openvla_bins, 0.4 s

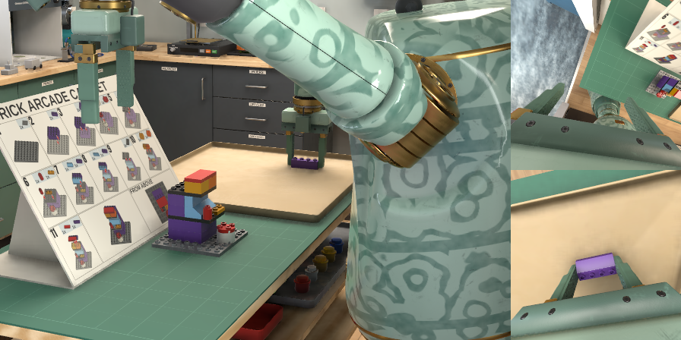R 119 -21 1997, -1 97 25, 95 9 -30, 63. L -185 -82 1077, -1 97 25, 20 -24 95, 110. Base. Camera 499, 1 -97 -25

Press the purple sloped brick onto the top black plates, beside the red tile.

129 120 126 128 127 128 122 128 128 128 128 128 128 255 128 128 128
